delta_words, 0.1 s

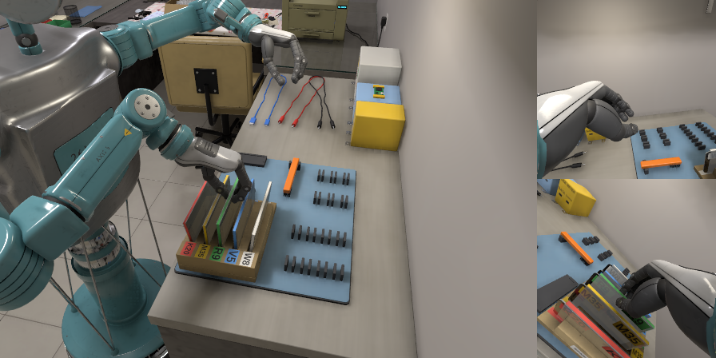R -76 481 517, 15 99 -1, 98 -15 -10, 1, tips 18 40 122, 22 57 124, 5 56 123. L 41 358 764, 20 72 -66, -97 26 -2, 15, tips 14 -32 124, 21 -62 125, 5 -62 125. Base. Camera 586, 0 65 76, 100 0 0

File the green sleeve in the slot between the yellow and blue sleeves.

R down 4 close 1t501517493i499491496m500492496 L right 0 open 1t500500500i500500500m500500500 B500500500
